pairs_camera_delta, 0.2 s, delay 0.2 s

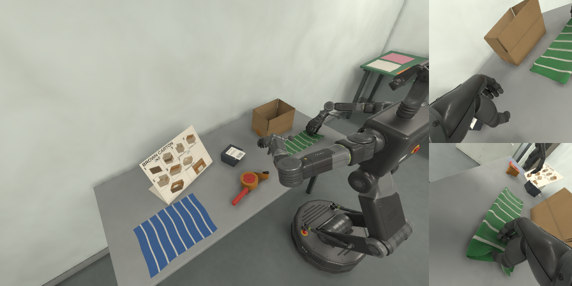R 751 -70 1568, 4 75 66, -86 36 -36, 30, tips 15 24 124, 21 69 125, 4 70 125, -13 68 122, -28 71 110. L 334 42 1320, 6 68 73, 19 71 -67, 44, tips 15 -18 124, 21 -77 125, 4 -76 125, -13 -77 121, -28 -79 109. Base. Camera 1876, -8 -74 -67

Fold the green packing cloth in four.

R: position x=-3 y=+5 z=+0 rotation rx=-0.5 ry=-0.5 rz=+0.6 grip=-29 thumb thumb_x=+2 thumb_y=+25 thumb_z=-7 index index_x=-1 index_y=-13 index_z=-3 middle middle_x=+0 middle_y=-7 middle_z=-2 ring ring_x=+0 ring_y=-5 ring_z=+0 little little_x=+0 little_y=-5 little_z=+0 | L: position x=-1 y=+0 z=+0 thumb thumb_x=+0 thumb_y=+0 thumb_z=+0 index index_x=+0 index_y=+0 index_z=+0 middle middle_x=+0 middle_y=+0 middle_z=+0 ring ring_x=+0 ring_y=+0 ring_z=+0 little little_x=+0 little_y=+0 little_z=+0 | base forward=+0 left=+0 turn_left=+0.0
